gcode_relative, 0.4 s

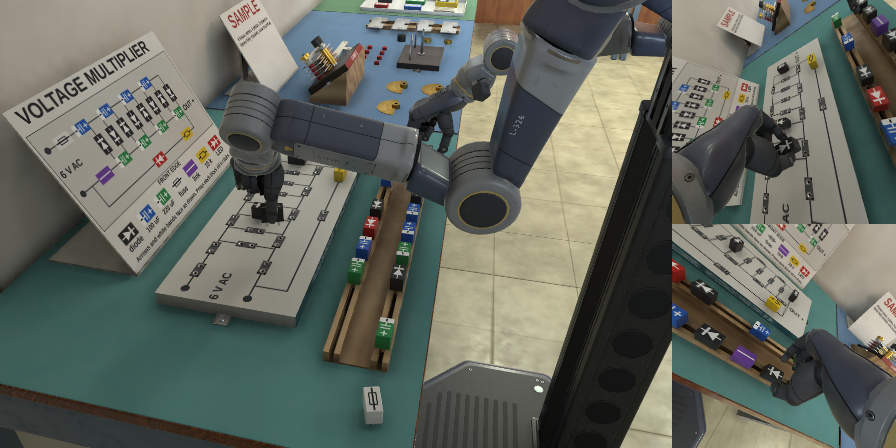R 260 -211 64, 1 0 -100, 100 0 1, 21, tips 15 22 124, 15 72 126, 6 43 74, -10 41 66, -21 39 59. L 474 105 93, -1 0 -100, -36 93 1, 7, tips 15 -30 124, 16 -60 125, 7 -44 64, -9 -41 58, -21 -40 52. Base. Camera 199 811 583, 19 -80 -57, -97 -23 0

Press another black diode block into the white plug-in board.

T1 G91 G1 X0.3 Y-0.1 Z-0.1 A0.0 B0.0 C0.0 S21.3
T2 G91 G1 X40.6 Y-28.3 Z-26.3 A-0.3 B-0.1 C-18.7 S0.0
T2 M100 (middle) 0.0 -1.1 0.0
T2 M100 (ring) -0.9 -0.7 -0.7
T2 M100 (little) -0.6 -1.6 -0.3
